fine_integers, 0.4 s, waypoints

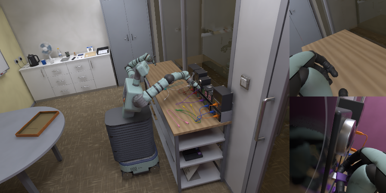R 721 -101 130, 57 -11 -82, -1 -99 13, 0, tips 7 33 87, 15 52 93, 5 38 53. L 422 479 243, 52 -5 -85, -10 -100 0, 15, tips 14 -20 91, 14 -59 92, 6 -36 62. Base. Camera 43 -1586 1013, 8 87 -49, 98 -16 -13
72116,-10078,13048,28808,456,8961,0,706,3252,8723,1466,5202,9282,507,3772,5297,42151,47949,24340,29942,-1469,8414,1493,1398,-1997,9058,1398,-5889,9166,558,-3610,6233,0,0,0

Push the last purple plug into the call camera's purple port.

72693,-9422,13188,28774,583,8962,0,1863,5427,7146,2184,2392,6934,512,3792,5235,42263,48060,24235,29925,-1460,8405,1495,1407,-1987,9060,1415,-5894,9170,560,-3618,6171,1,6,2
